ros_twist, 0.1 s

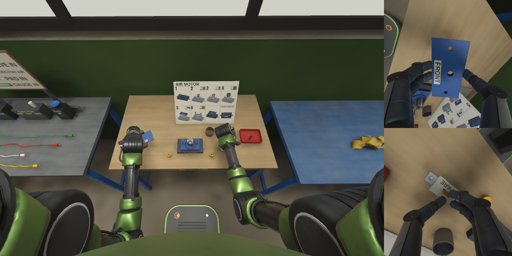R 518 -209 45, -9 0 -100, -73 68 6, 5, tips 0 -12 145, 12 10 147, -12 10 147. L 499 282 172, 32 5 -95, 85 42 31, 53, tips 0 35 145, 12 -35 146, -12 -35 146. Base. Head 0 58. Camera 102 0 927, 53 0 -85, 0 -100 0

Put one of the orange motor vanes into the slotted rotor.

right_twist: {linear: {x: 0.000, y: 0.000, z: 0.000}, angular: {x: 0.00, y: 0.00, z: 0.00}}
right_gripper: {position: 0.000}
right_thumb: {thumb_x: 0.000, thumb_y: 0.017, thumb_z: 0.000}
right_index: {index_x: 0.000, index_y: -0.015, index_z: 0.001}
right_middle: {middle_x: 0.000, middle_y: -0.015, middle_z: 0.001}
left_twist: {linear: {x: 0.000, y: 0.000, z: 0.000}, angular: {x: 0.00, y: 0.00, z: 0.00}}
left_gripper: {position: 0.039}
left_thumb: {thumb_x: 0.000, thumb_y: 0.000, thumb_z: 0.000}
left_index: {index_x: 0.000, index_y: 0.000, index_z: 0.000}
left_middle: {middle_x: 0.000, middle_y: 0.000, middle_z: 0.000}
cmd_vel: {linear: {x: 0.000, y: 0.000}, angular: {z: 0.00}}
head: {pan: 0.00, tilt: 0.00}
